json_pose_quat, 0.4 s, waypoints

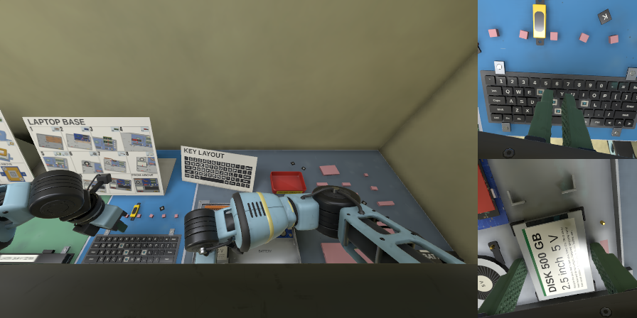R 274 80 15, 0 0 -100, -100 0 0, 75. L 319 352 93, 0 1 -100, -18 -98 -1, 12. Base. Head 0 50. Camera 171 0 586, 64 0 -77, 0 -100 0
{"right": {"position": [0.274, 0.080, 0.015], "rotation": [0.000, 0.707, -0.707, -0.001], "gripper": 0.075}, "left": {"position": [0.319, 0.352, 0.093], "rotation": [0.003, -0.996, 0.092, 0.002], "gripper": 0.012}, "base": [0.000, 0.000, 0.000], "head": [-0.001, 0.879]}

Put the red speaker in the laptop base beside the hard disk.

{"right": {"position": [0.274, 0.081, 0.041], "rotation": [0.001, 0.707, -0.707, 0.000]}, "head": [0.000, 0.878]}
